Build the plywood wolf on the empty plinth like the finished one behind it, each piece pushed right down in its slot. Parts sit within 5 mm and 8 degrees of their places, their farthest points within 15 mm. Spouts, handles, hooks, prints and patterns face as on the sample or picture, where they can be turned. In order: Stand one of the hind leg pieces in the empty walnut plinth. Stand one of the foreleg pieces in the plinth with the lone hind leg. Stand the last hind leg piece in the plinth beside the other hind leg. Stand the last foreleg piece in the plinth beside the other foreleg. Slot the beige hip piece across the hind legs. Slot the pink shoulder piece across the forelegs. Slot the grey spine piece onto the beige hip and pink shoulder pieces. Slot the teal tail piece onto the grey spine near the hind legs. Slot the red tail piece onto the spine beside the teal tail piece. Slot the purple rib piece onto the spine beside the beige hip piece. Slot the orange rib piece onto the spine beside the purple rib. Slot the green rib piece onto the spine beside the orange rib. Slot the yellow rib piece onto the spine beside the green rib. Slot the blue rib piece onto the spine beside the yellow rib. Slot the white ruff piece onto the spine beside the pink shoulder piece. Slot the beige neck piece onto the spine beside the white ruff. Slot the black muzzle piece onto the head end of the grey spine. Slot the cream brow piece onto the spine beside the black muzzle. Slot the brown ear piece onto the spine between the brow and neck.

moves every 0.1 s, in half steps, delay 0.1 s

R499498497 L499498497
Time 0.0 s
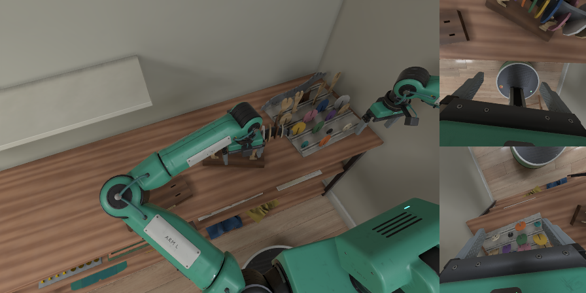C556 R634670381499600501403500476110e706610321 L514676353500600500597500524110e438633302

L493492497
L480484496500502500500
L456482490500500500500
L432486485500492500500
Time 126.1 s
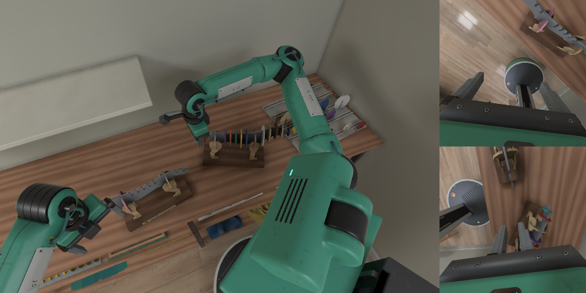C556 R478666368498600500453499588022e556627418 L418656285501600500561500579110e408621196

R601500546498500501500e615524511
R601502546e618528505
R601504546500502500500e616530497
R602506543e616528488
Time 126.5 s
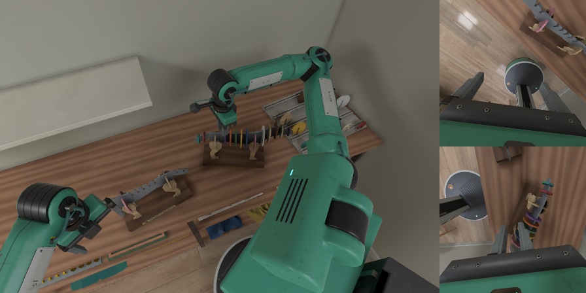C556 R500666378497600499453499588022e582631421 L418656285501600500561500579110e408621196

R602506543499502498500
R603506540
R602506539499502498500
R602506539502504499500
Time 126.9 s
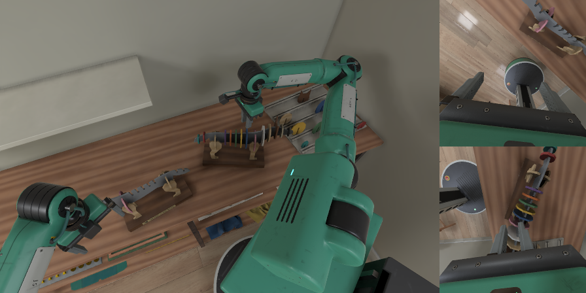C556 R522668388497600499454499589022e609639417 L418656285500600500561500579110e408621196

R604508538502504499500
R606512534501504497500
R603518531501504497500
R602526530501504497500
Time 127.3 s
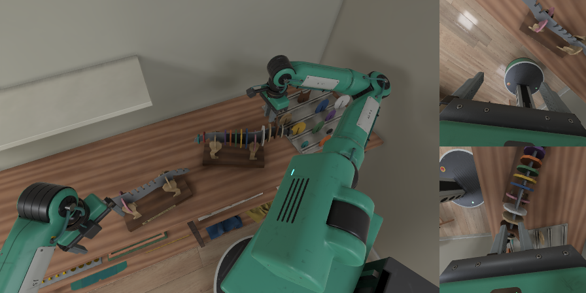C556 R545670397497600500457499590022e633648405 L418656286500600500561500579110e408621196

R598536527501504497500e585544421
R593546525501504497500e576532417
R587556524e576508408
R584566521e574478400
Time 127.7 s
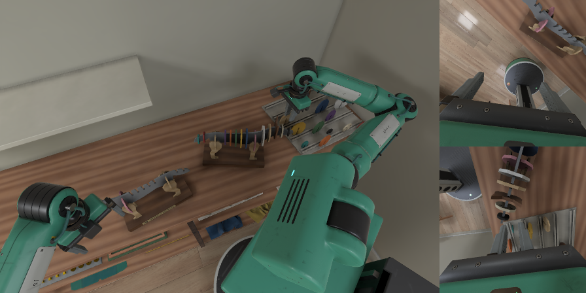C556 R566678403498600500459500591022e653656387 L418656286500600500561500579110e407621196

R580572519502502499500e559470406
R572576516
R567582514
R564586514e525500441 Le499500503
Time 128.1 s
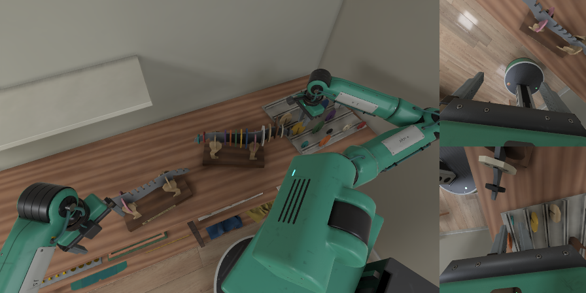C556 R583694408499600500460500592022e666652366 L418656285500600500561500579110e407621196

R561588513e519502451 Le499500503
R557588513e513502461
R550588510e508502473
R538582507e504502486 Le500500500
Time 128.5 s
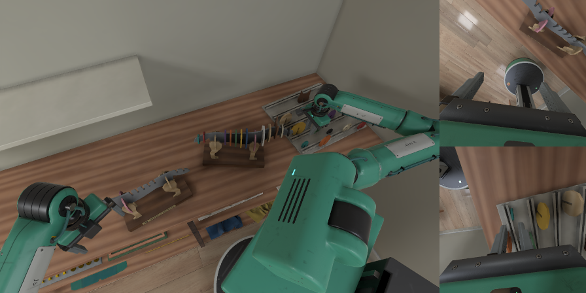C556 R597714412499600500460500592022e671652355 L418656286500600500561500579110e407621196

R522564504e498504501
R509544500
R501520497
hold
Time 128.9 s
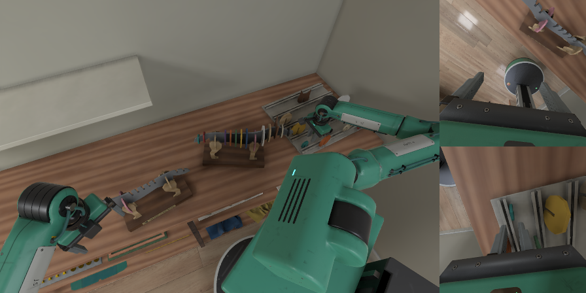C556 R602729413499600500460500592022e671652353 L418656286500600500561500579110e407621196

hold
R501498497
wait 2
R499498498
R498498496
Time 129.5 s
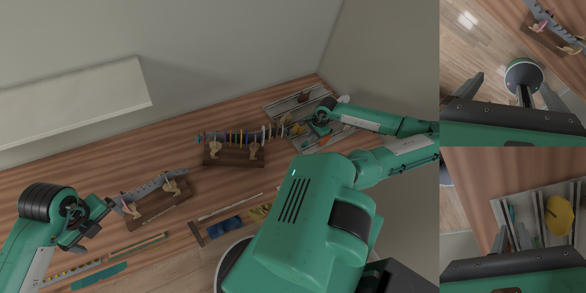C556 R602730413499600500460499592022e671652354 L418656286500600500561500579110e407621196

R498498496
hold
hold
R502518499
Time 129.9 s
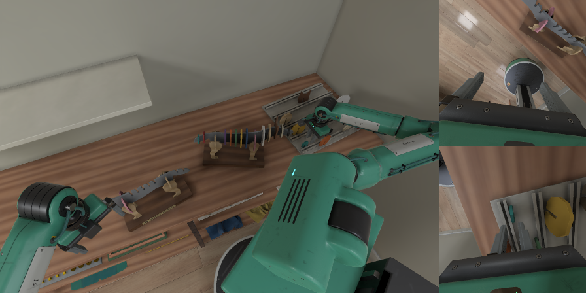C556 R602730413499600500460499592022e671652354 L418656286500600500561500579110e407621196

R501538502
R501544502e493508517
R502536499
R501520497
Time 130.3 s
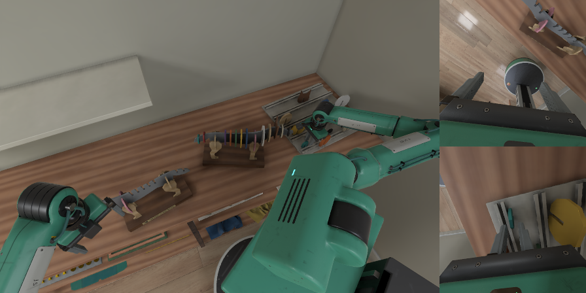C556 R602738413499600500460500592022e670653356 L418656286500600500561500579110e407621196

hold
hold
R501498497500500500478
hold
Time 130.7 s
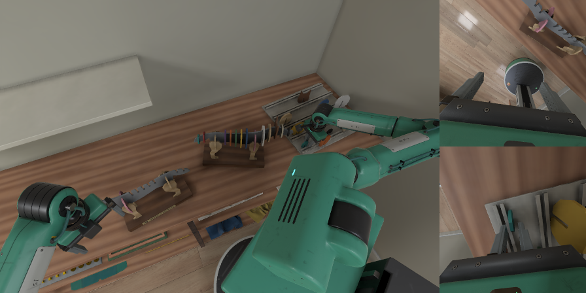C556 R602740413499600500460499592022e670653357 L418656286500600500561500579110e407621196

hold
hold
hold
hold
R499478498
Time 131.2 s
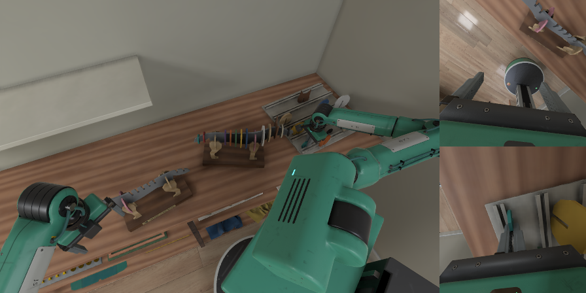C556 R602740413499600500460500592005e670653357 L418656286500600500561500579110e407621196

R496456500
R480434506500494500500e497500506
R463420511500486500500e490504524
R445414516500482500500e484500542
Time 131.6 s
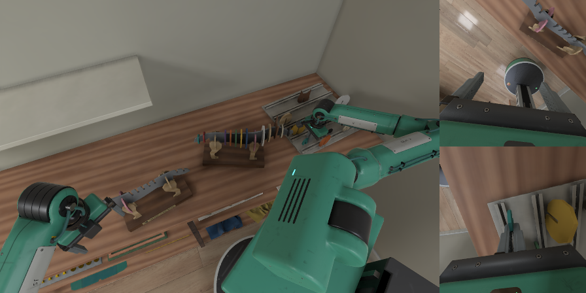C556 R600731414499600500459499591005e670652356 L418656286500600500561500579110e407621196

R433416520500478500500e472500562
R425422522500474500500e466502572
R420426520500474500500e457500582
R417432515500474500500e450496585
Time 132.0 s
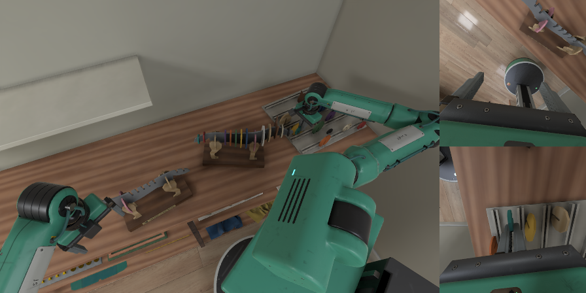C556 R586713418499600500444500583005e665653368 L418656286500600500561500579110e407621196

R413436510500472500500e445500584
R406440502500472500500e438496587
R404444494500474500500e433488583
R402454486498474501500e425492581
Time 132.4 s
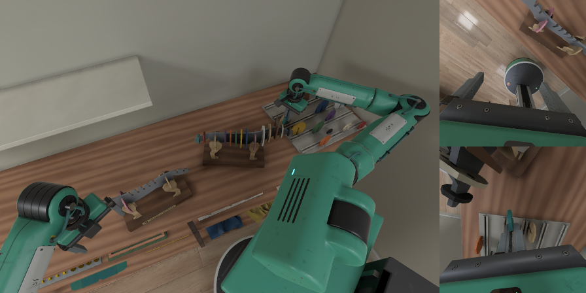C556 R564698420500600500427500568005e649651391 L418656286500600500561500579110e407622196

R400456483499474503500
R400462474499474503500
R399466468498474501500
R399472463498472501500
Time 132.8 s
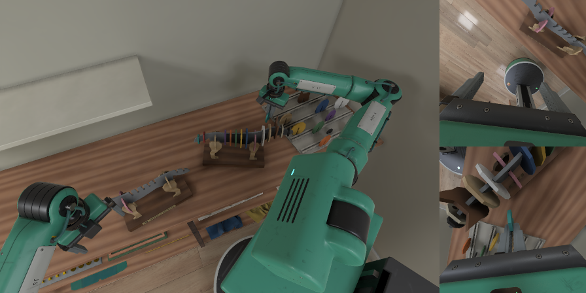C556 R542689416499600499415500553005e631649406 L418656286500600500561500579110e408621196

R400476460498472501500
R403480459499472503500e400478546
R403482454499472503500
R404488451498470501500
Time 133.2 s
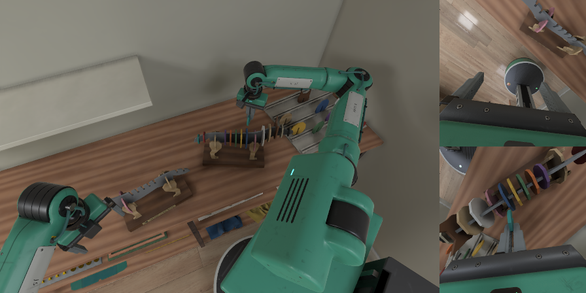C556 R523685409499600498407500536005e615646415 L418656286500600500561500579110e408621196

R404494447498468501500
R406498443498466501500
R408502438496464502500
R412508436498464501500e389490509
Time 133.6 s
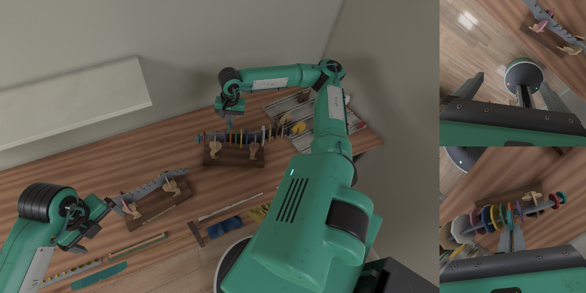C556 R502683398500600496401500512005e591643422 L418656286500600500561500579110e408621196

R415512434498464501500
R415510434499462503500
R413512435501462502500
R414512437503464501500
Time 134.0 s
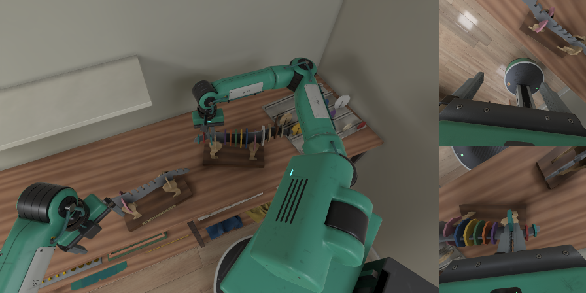C556 R482686384501600495401500484005e567642422 L418656285500600500561500579110e408621196

R414512437504466503500e389498475
R417514438505468504500e395498469
R424516443505470504500e405502467
R443518456502476504500e431506473
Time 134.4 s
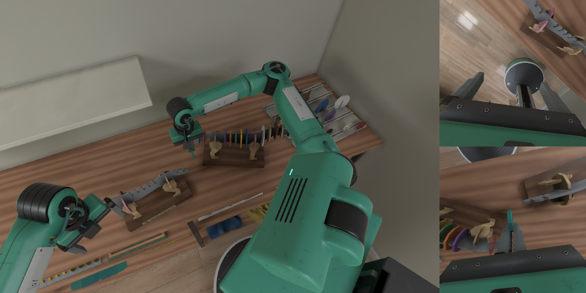C556 R463689370501600498409500459005e543642417 L418656285500600500561500579110e408621196

R462518471502484504500
R482524487501492502500
R498526496
R504516500
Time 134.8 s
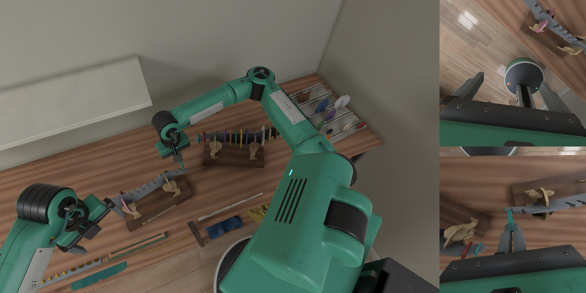C556 R453694363500600500415500447005e532643413 L417656285500600500561500579110e408621196

R504504500
hold
hold
hold
hold
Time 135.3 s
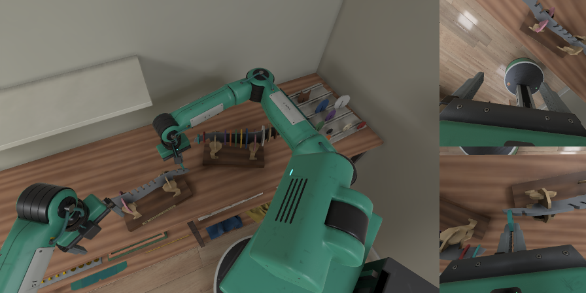C556 R453696363500600499415500447005e532644413 L418656285500600500561500579110e408621196

R505498502
hold
hold
hold
R502506499501500502500
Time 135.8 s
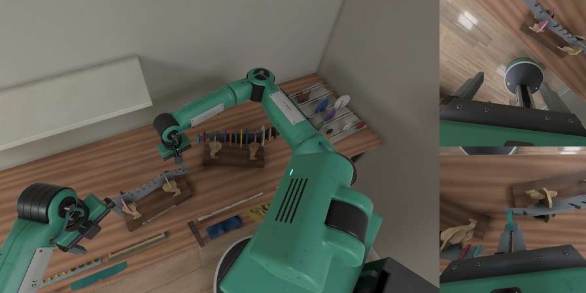C556 R453696363500600499415500447005e532644413 L418656285500600500561500579110e408621196

R502512499
R503518501501500502500
R503522501
R503532501
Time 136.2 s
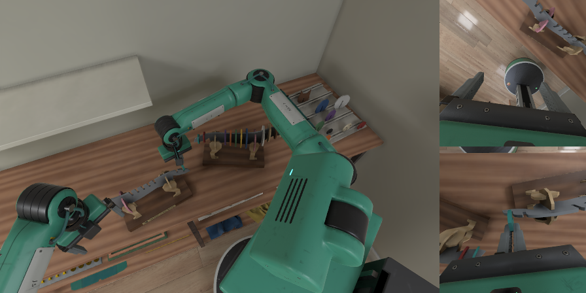C556 R453699363499600500415499447005e532646413 L418656285500600500561500579110e408621196

R504542500
R504546500
R503544501
R503528501
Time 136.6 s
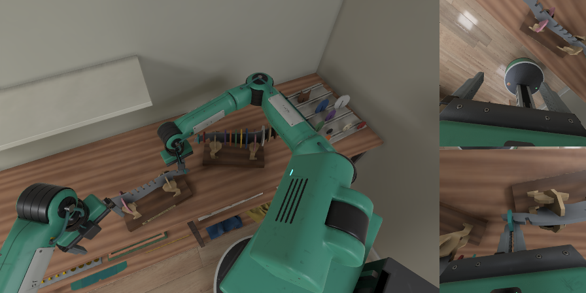C556 R453709363499600500415499447005e533651413 L418656285500600500561500579110e408621196

hold
R504504500
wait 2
R503502501
R503500501500500500510
R503500501501500502507
hold
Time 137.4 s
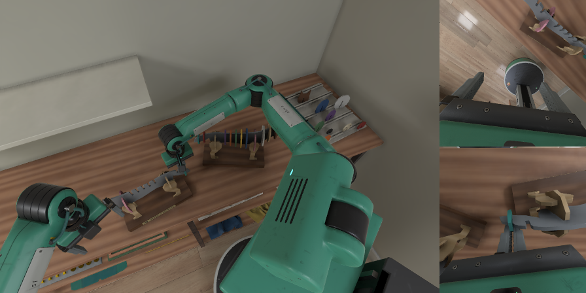C556 R453710363499600500415499447005e533652413 L418656285500600500561500579110e408621196

hold
hold
hold
R502494499
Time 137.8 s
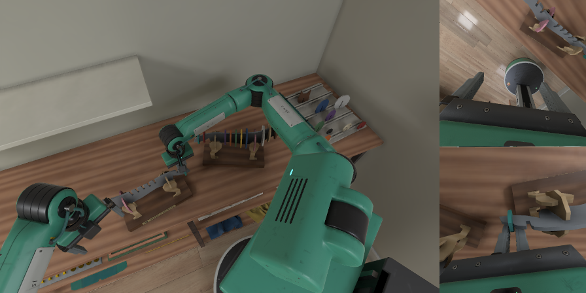C556 R453710363498600500415499447012e533652413 L418656285500600500561500579110e408621196

R502478499
R502460499
R503452501
R505454502
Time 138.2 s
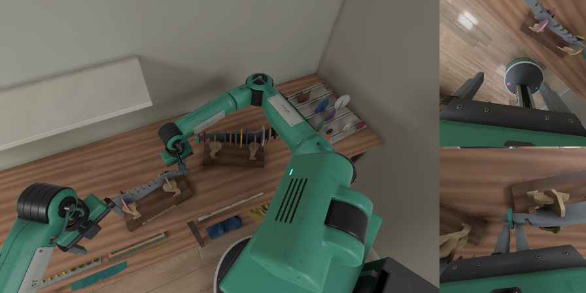C556 R453706363498600500415499447012e533650413 L418656285500600500561500579110e408621196

R515464508499502498500
R533476519499508498500
R556480534500514500500
R576480546500516500510
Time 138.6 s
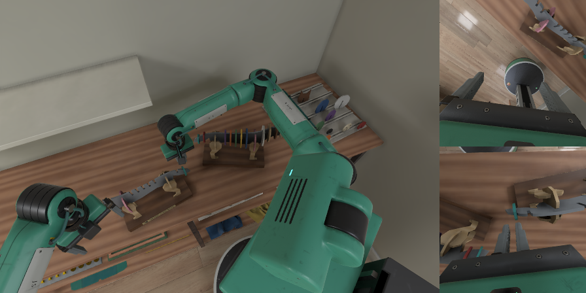C556 R456698365499600500414499449012e536646415 L417656285501600500561500579110e408621196

R587478553497520499500e595490529
R591480556497522499500
R592480558499522498500
R594482557499522498500
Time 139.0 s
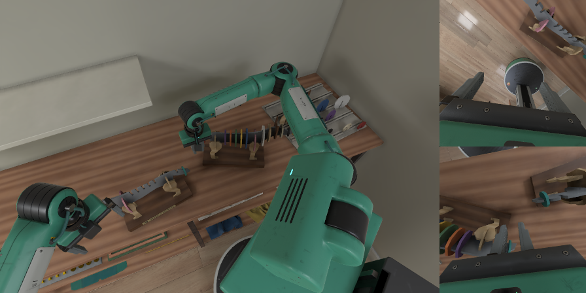C556 R474694376498600499407498463022e557644421 L418656285500600500561500579110e408621196

R594482557499522498500
R593484555499520498500
R593486552499520498500e610500494
R594488550499522498500e611498487
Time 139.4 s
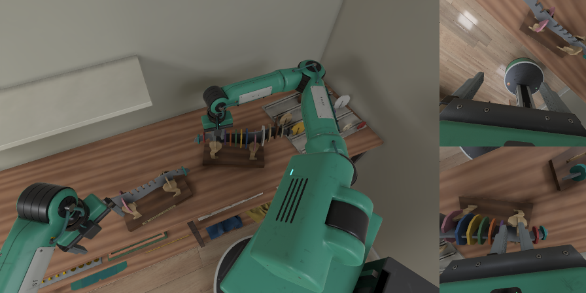C556 R494691389499600499402499478022e582645423 L418656285500600500561500579110e408621196

R598490548499522498500
R598494548499522498500
R600496547500522500500
R599498542500522500500
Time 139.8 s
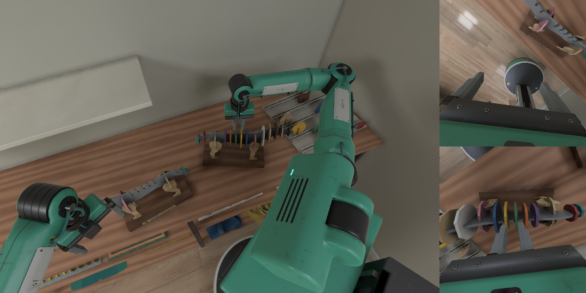C556 R518689402499600498400499497022e613647416 L418656286500600500561500579110e408621196

R600500540499522498500
R600504540499520498500
R601508537500520500500
R604510533500522500500
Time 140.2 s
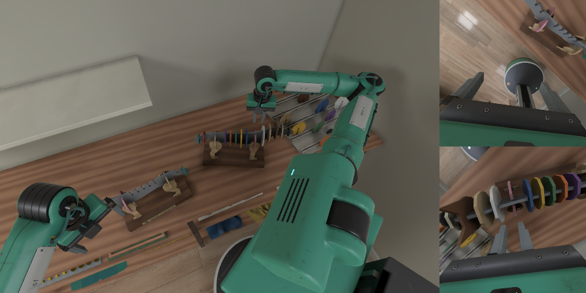C556 R537690410499600497401499511022e630649407 L418656286500600500561500579110e408621196

R605510531499522498500
R602512530499520498500e572514430
R602514530500520500500e567518426
R604516529500520500500
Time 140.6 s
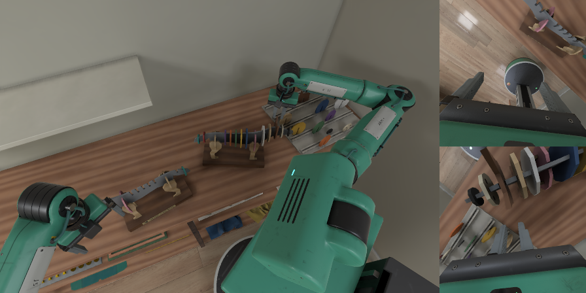C556 R560692417498600497404499527022e649651391 L418656286500600500561500579110e408622196

R604518526500520500500
R605520523499520498500
R605520523501520497500e540506434
R603524523502520499500e537510433
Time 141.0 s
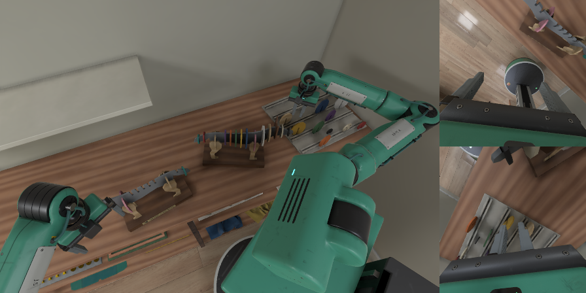C556 R585697424497600496410499543022e664653371 L418656286500600500561500579110e407621196

R602524521502520499500e529512439
R605526519502520499500
R604528517502518499500
R604528517502518499500
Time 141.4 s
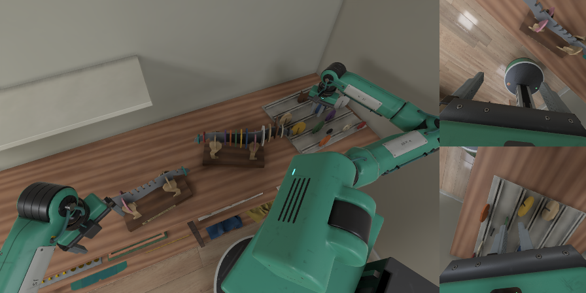C556 R605703429497600497416499555022e668655360 L418656286500600500561500579110e407621196

R604528517501520497500e514506458
R604528517501522497500e511510465
R602526516502522499500e507510471
R603528515502522499500e506506477
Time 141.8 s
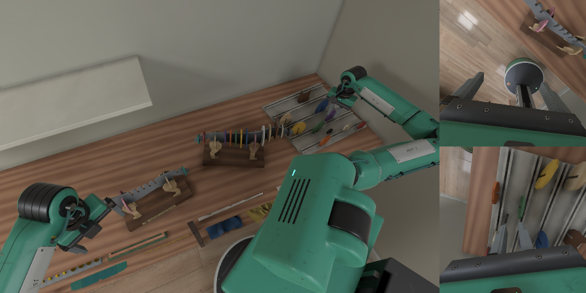C556 R628709433497600498425499566022e672656351 L418656286500600500561500579110e407621196

R603528515502524499500e504506482
R606528516501526497500e502504492
R602526518503526496500e501502497
R602528516503526496500e499508503
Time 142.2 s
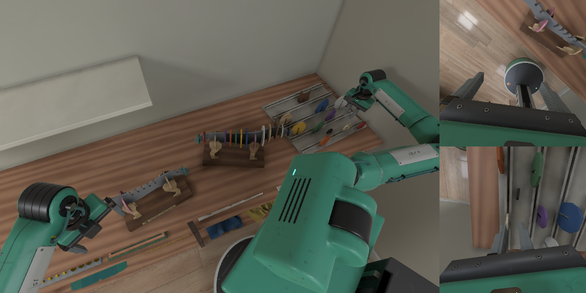C556 R651716437497600499439499579022e673657347 L418656286500600500561500579110e407621196

R602530514503526496500e498506505
R596530515501526497500e495514512
R577526513502522499500e495510516
R558524510502516499500e495508516
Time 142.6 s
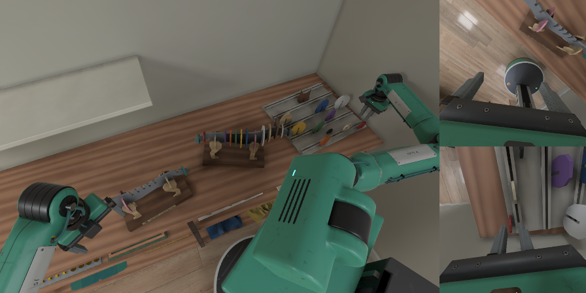C556 R673723440499600499456500590022e672659348 L418656286500600500561500579110e407621196

R531524504501508497500e496512509
R510520502e497508504
R499512498
hold
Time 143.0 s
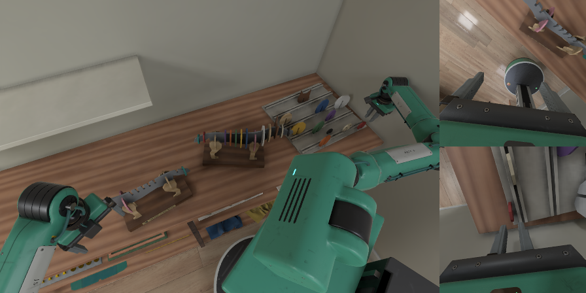C556 R681729442499600500462500593022e671661350 L418656286500600500561500579110e407621196

hold
R501498497
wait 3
R498496496
hold
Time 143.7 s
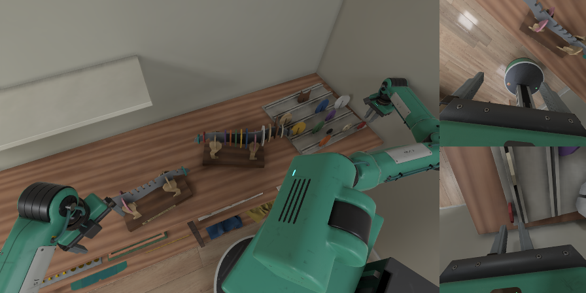C556 R681729442500600500462500593022e671661350 L418656286500600500561500579110e407622196

hold
hold
R498518496501502502500
R498538496
R501544497
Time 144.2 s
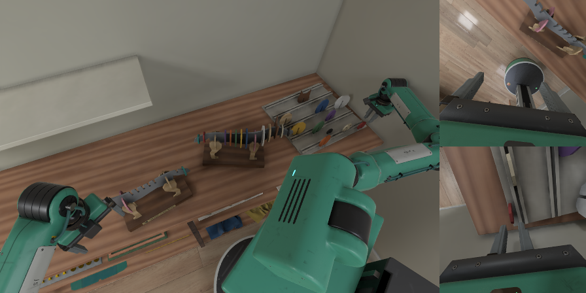C556 R680731442499600500463499593022e671662350 L418656286500600500561500579110e407621196

R501538497e496520500
R500522496
hold
hold
